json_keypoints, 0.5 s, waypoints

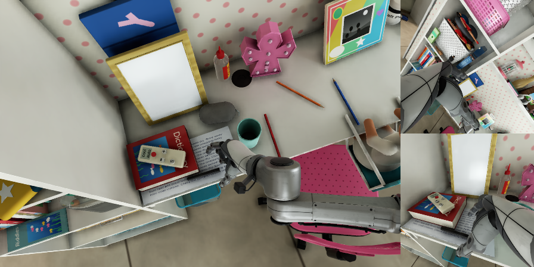R 639 -426 824, 41 42 -81, 71 -70 0, 58, tips 10 -1 134, 16 100 135, 7 47 80, -11 43 72. L 587 11 1405, -17 -97 -18, -96 12 27, 104, tips 9 10 133, 25 -112 135, 7 -113 135, -11 -113 131. Camera 493 -305 1618, 27 -23 -94, -88 -46 -14
{"right": {"points": [590.0, -476.1, 921.6, 611.4, -398.4, 824.5, 667.0, -453.4, 824.3], "thumb": [10.2, -0.6, 134.1], "index": [16.2, 100.4, 135.4], "middle": [6.6, 47.3, 80.0], "ring": [-10.7, 43.4, 71.8]}, "left": {"points": [607.5, 126.8, 1426.8, 527.6, 18.1, 1421.9, 645.8, 3.1, 1388.6], "thumb": [8.8, 9.9, 133.1], "index": [24.9, -112.5, 134.8], "middle": [6.5, -112.5, 135.3], "ring": [-11.4, -113.2, 131.3]}}

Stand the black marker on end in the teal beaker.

{"right": {"points": [591.7, -470.2, 911.2, 625.4, -403.4, 814.2, 659.6, -439.4, 814.1], "thumb": [14.2, 19.5, 123.1], "index": [16.3, 79.9, 123.6], "middle": [7.3, 47.1, 80.0], "ring": [-11.1, 43.4, 71.6]}, "left": {"points": [607.6, 126.7, 1426.6, 527.7, 18.0, 1421.7, 646.0, 3.0, 1388.6]}}
